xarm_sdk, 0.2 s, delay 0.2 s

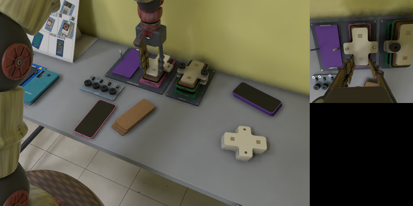R 682 130 62, 1 0 -100, 14 -99 0, 47. Base. Camera 23 -338 744, 56 39 -73, 56 -83 -2
arm.set_servo_cartesian([681.6, 129.7, 61.7, 179.9, -0.4, 7.8])
arm.set_gripper_position(303)
base.move(0.0, 0.0, 0.0)

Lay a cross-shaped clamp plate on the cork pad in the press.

arm.set_servo_cartesian([681.5, 129.4, 51.6, 179.9, -0.5, 7.8])
arm.set_gripper_position(278)
